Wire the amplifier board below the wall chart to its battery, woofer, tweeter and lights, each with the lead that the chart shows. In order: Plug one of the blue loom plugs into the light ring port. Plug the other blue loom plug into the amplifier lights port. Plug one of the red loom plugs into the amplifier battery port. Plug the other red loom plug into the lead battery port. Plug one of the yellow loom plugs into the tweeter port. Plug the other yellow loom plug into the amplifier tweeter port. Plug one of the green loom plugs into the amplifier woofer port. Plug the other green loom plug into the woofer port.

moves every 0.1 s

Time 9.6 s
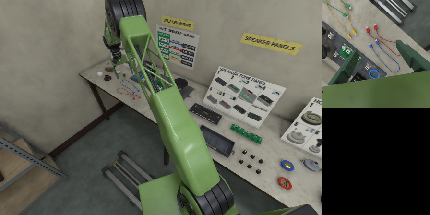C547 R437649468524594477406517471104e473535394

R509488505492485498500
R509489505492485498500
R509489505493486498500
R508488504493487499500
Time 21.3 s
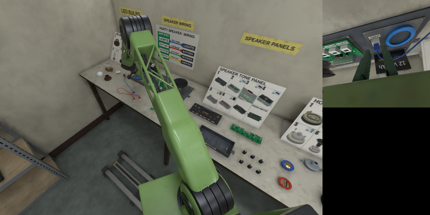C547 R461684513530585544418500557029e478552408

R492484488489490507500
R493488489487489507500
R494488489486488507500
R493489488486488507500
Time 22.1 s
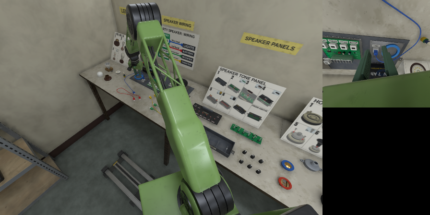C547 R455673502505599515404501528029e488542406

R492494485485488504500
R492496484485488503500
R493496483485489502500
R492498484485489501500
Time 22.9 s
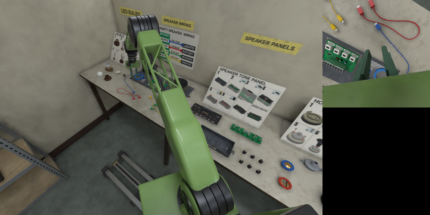C547 R448671487503595469400500491029e485555413

R494508486485488498500
R495510487485488497500
R496511488486489496500
R496513489486489496500
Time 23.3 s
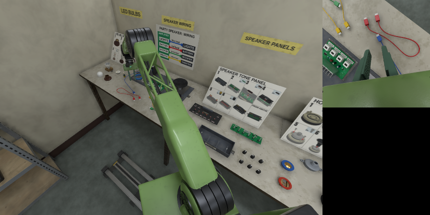C547 R446674481514586450404500473029e479569418

R497513490486489496500
R496515491488490496500
R497517492491493496500
R498517493495496497500
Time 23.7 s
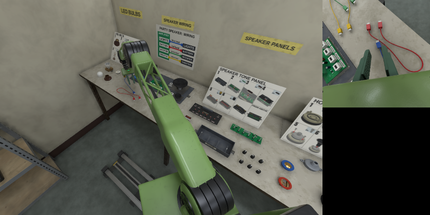C547 R444681477527575439409499459029e472585421

R498512496498498498500
R498506498
hold
hold
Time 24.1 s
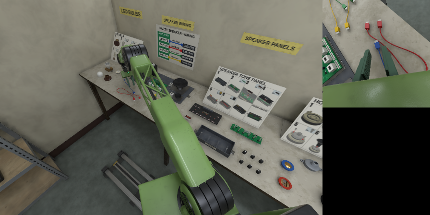C547 R444685476529573438409500458029e471588421

hold
R503505494497498499500
R506510488493497497500
R506514486490496495500
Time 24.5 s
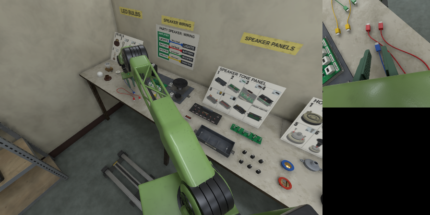C547 R445687474532569435410500456029e470591422

R506515487489495495500
R506516488491496496500
R505515491494497497500
R503511495
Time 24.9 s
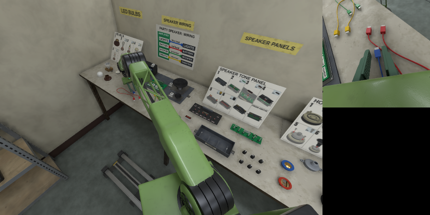C547 R447693469539559429413499451029e467600423

R502508497
hold
hold
R500500500500500500471
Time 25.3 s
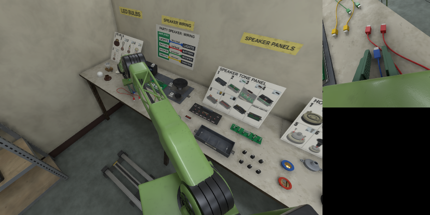C547 R448695468540558429413499450029e467601423

hold
hold
hold
hold
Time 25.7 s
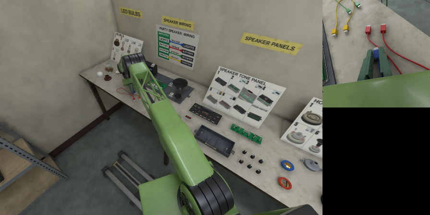C547 R448695468540558429413499450015e467601423

hold
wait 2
R500490500
R500480500501501500500
R500473500505504502500
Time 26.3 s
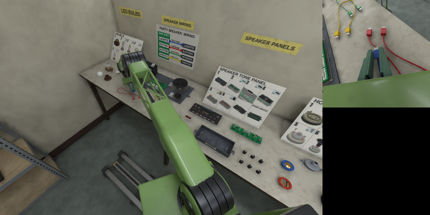C547 R448691468540558429413500450015e468598423

R501472501509507505500
R501474502512510506500
R501477503513511506500
R501479503514511505500
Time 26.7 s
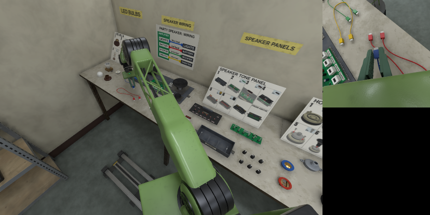C547 R448681468528570434408500461015e474576419

R503478503514511505500
R504479504514511505500
R504480505515511504500
R504480505515511503500
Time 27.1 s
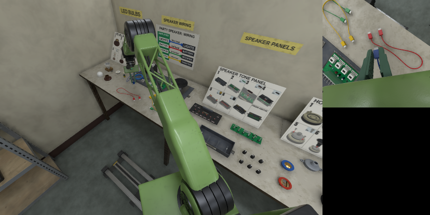C547 R450671470511586450402500479015e482555412

R506480506515510502500
R509481508515510502500
R510482509515511502500
R511484510515511501500
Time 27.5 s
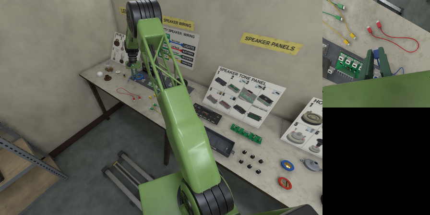C547 R453663473501595469400500496015e489538404

R513487511514511500500
R515491513514510499500
R517496515515510498500
R516501515515511498500
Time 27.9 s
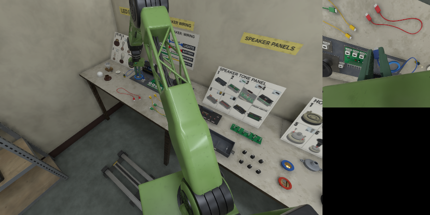C547 R460659479499600491401500512015e494527397

R516506514515511497500
R515511514515511496500
R514512513515511496500
R514515512514511495500
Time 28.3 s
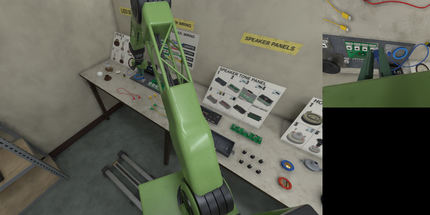C547 R467663485504599513404500529015e495524395

R513517511514510495500
R510517511513510494500
R509515510512510494500
R508516509512509494500
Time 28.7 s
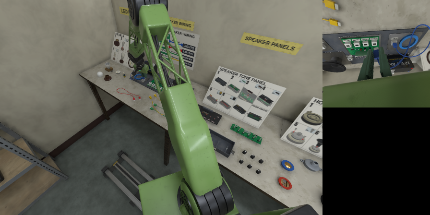C547 R472670490515594530410500544015e492527396

R508516508511509494500
R508518509511509493500
R510521512512509492500
R512522514510508493500
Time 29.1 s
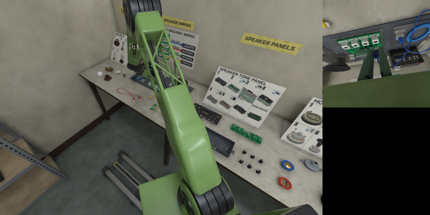C547 R475676493527587541416500554015e487534400

R512522515506505495500
R511518513503503498500
R508511509
R504504505
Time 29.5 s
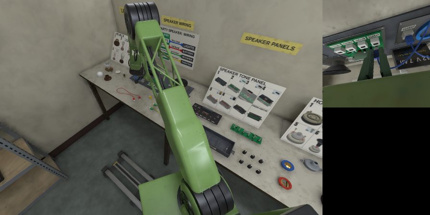C547 R480685499535582546420500561015e486542405

R502501503
R501500501
hold
hold
R500503500
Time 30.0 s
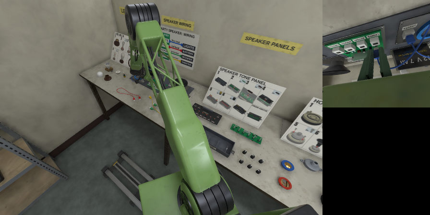C547 R481686500535582546420500560015e486542406

R500507500500499500500
R500507500
R500506500
R500506500
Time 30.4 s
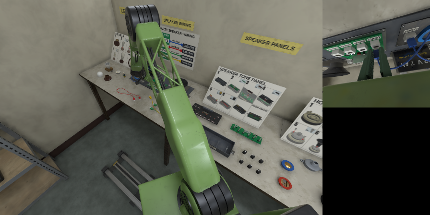C547 R481688500534582546420500560015e486544407

R500508500
R500509500
R500511500
R501511500
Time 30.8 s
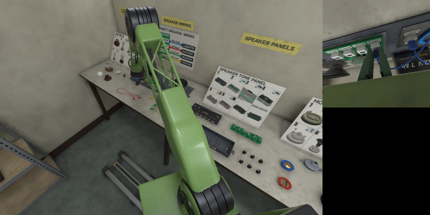C547 R480691500535581547420500560015e485546408

R501510500499500500500
hold
hold
R501503500
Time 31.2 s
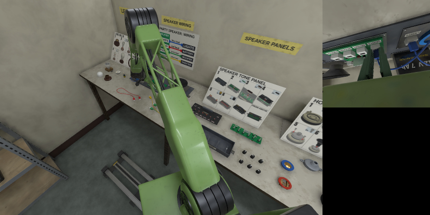C547 R480691500535581547420500560015e485546408

R501499500
R501498500
hold
hold
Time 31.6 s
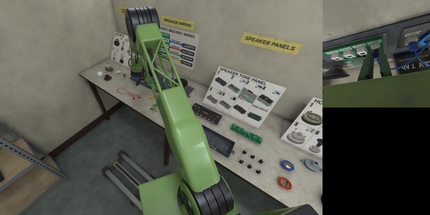C547 R481691500534582546420500560015e486546408

R500498500500500499514
hold
hold
hold
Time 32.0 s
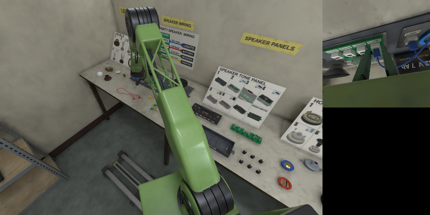C547 R481690500535582546420501560029e485546408

R499496498
R496488494
R493480490498499502500
R491478487495496504500
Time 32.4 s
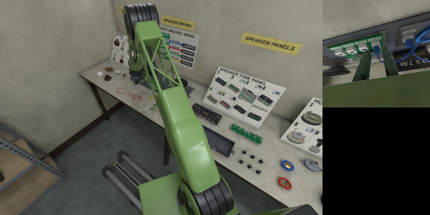C547 R479685498534583545419501559029e486541405

R491480487492493506500
R492486488489492507500
R494489490489491506500
R494490491489491506500
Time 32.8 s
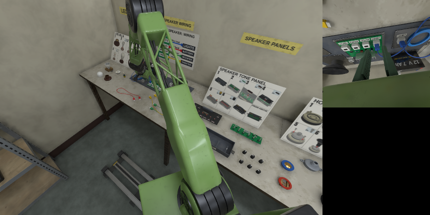C547 R476679493523590538414501551029e490533400

R494490490489492506500
R494492489488491506500
R493492488487491505500
R492491488487491505500
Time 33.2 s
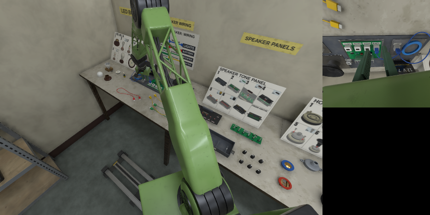C547 R473674487510597522407501537029e495529399

R491492486486490505500
R491493485485490505500
R491494484485490504500
R491496484485489503500
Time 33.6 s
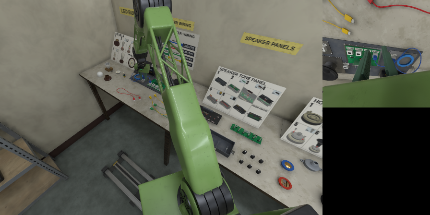C547 R469671481501600501402501522029e497529400

R491497484485489503500
R492499484485490503500
R493501483485490501500
R493504484484490500500
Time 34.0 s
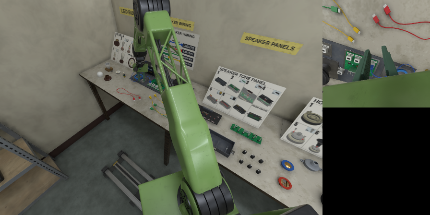C547 R465670474500598479400501505029e495534403

R492506485484490500500
R493507486485490500500
R494509486485490499500
R495511487485490498500
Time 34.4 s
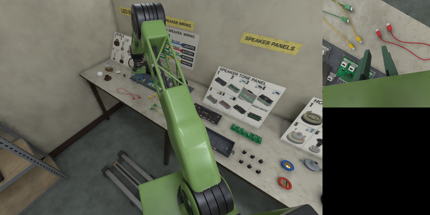C547 R462672468504592460400500491029e491544409

R495512488485490497500
R495512489485490497500
R496514491486490497500
R496516492489492497500
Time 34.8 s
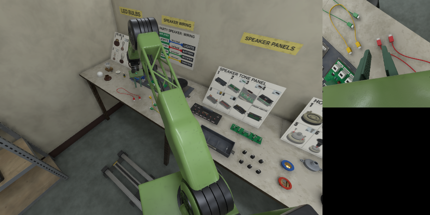C547 R460678462516579440404500474029e484558415

R496518492492494497500
R497515493495497498500
R498510496
R500505498
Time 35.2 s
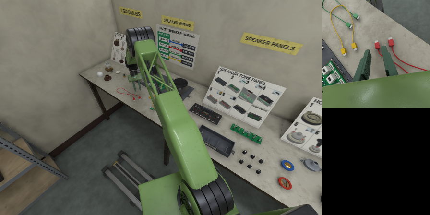C547 R458684459522573435405501468029e480566417

hold
hold
R501504495497500499500
R503509489493501498500
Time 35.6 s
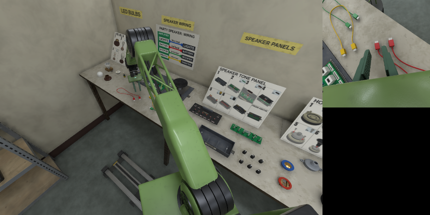C547 R458685459522573435405501468029e480568418

R504514486489501497500
R505515486488501497500
R504516488490501497500
R503514491494501498500
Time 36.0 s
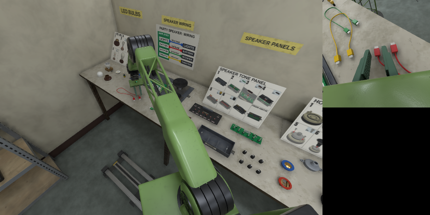C547 R460692452524559423405500470029e479578421

R502511494
R501507497
R500504499
R500502500
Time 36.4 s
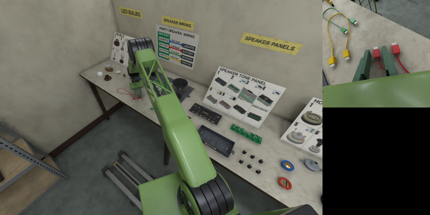C547 R461696451524558422404500470029e479580422

hold
R500499500500500500471
hold
R500500500
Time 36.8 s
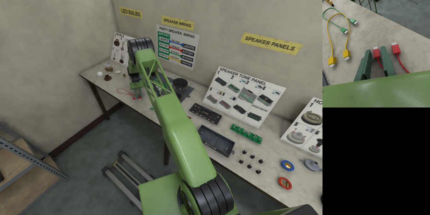C547 R461695451524558422404500470019e479580422

hold
hold
hold
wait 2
R500490501501501500500
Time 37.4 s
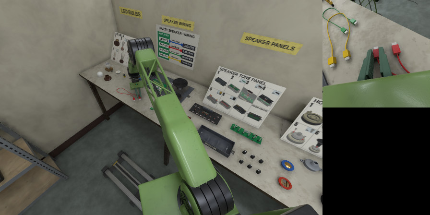C547 R461695451524558422404500470015e479580422

R501481502502502501500
R502478503507504502500
R502481504511507503500
R503483505513509503500
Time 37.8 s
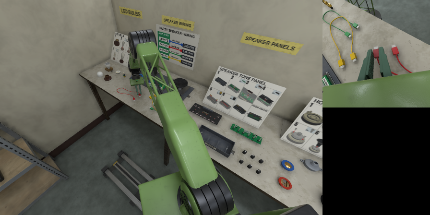C547 R462688452519564425403500475015e483568419

R503485507515509503500
R504486509516509503500
R505486510516509502500
R506489512515510501500
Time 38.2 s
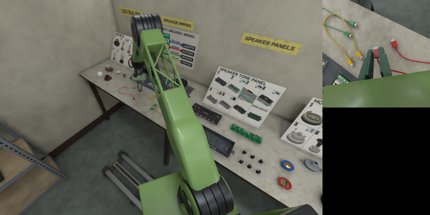C547 R463681455507580440401500489015e490551413

R506490512516510501500
R507491513516509500500
R508492514516509500500
R509494515516509499500
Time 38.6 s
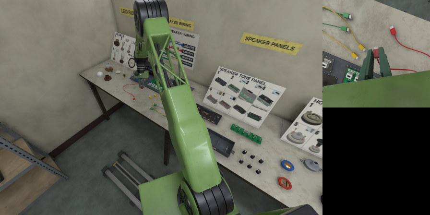C547 R467677462498593463400500506015e496538407

R510494515516509498500
R509496515516509498500
R509498516515509497500
R509499516515510497500
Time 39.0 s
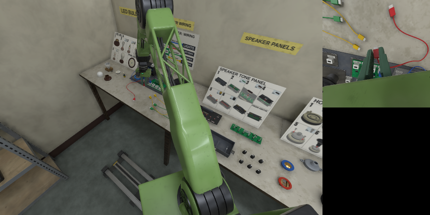C547 R471675469498599486402500520015e498530401

R509500516516509496500
R510500516516509495500
R510502516515509495500
R510504515514509495500
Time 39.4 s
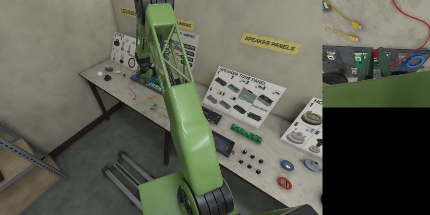C547 R475676476503599509406500534015e498526398

R510504514514509494500
R509504514513508494500
R509505512511507494500
R508505511511507494500
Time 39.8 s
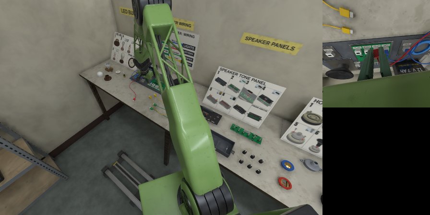C547 R479677481512596525410500544015e496527398

R507505511511507493500
R508506511510507493500
R510508513511508492500
R511509514512508492500
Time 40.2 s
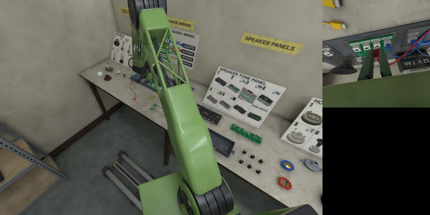C547 R483680486525589538416501554015e491531399

R511510516509506494500
R512511517506504496500
R510509513
R505505507
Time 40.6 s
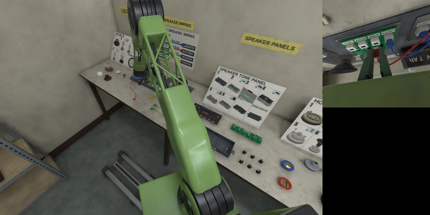C547 R488685493535582545421500561015e490537404

R503501503
R501500501
hold
hold
R500503501500500499500
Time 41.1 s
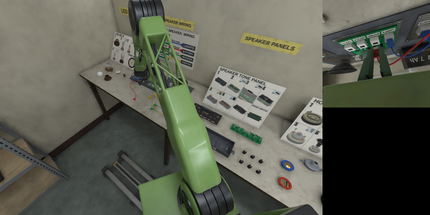C547 R488685494535582546421500561015e490538404

R500506501
R500508500
R500506500
R500506500
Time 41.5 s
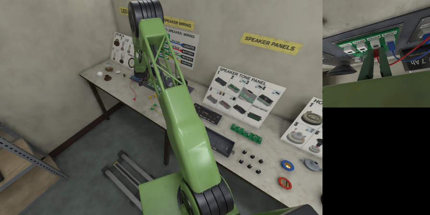C547 R489688494536582546421501561015e490540406

R500508500
R501509500
R500510500
R501511500
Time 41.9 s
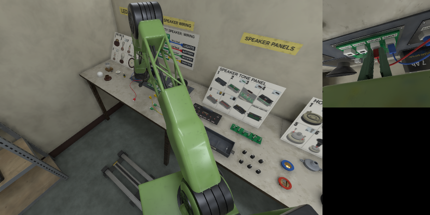C547 R488690495536581546421500561015e489542407

R501511500
hold
hold
R501504500
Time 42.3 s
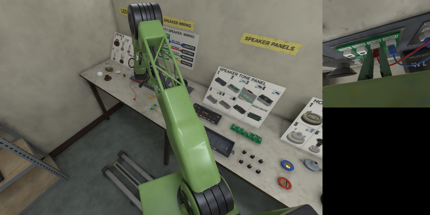C547 R488691495536581547421500561015e489542407

R501499500
R501498500
hold
hold
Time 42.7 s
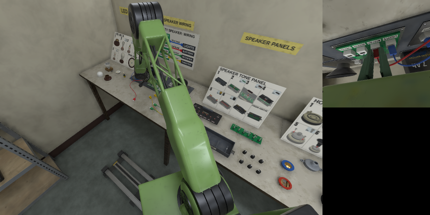C547 R489690494535582545421500561015e490542407

R500498500501500499514
hold
R500498500500501500500
hold
